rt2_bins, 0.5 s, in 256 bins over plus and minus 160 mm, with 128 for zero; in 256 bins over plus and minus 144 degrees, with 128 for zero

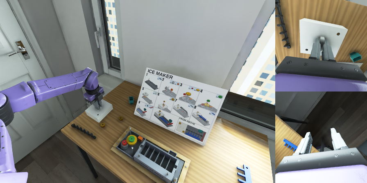R 309 -549 232, 23 -30 -93, -78 -62 0, 56. L 560 427 96, 9 3 -100, 97 -23 8, 11. Base. Camera 131 29 640, 73 27 -63, 34 -94 0

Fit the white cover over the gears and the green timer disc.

0 128 128 128 128 128 128 103 92 41 151 128 124 128 255 128 128 128
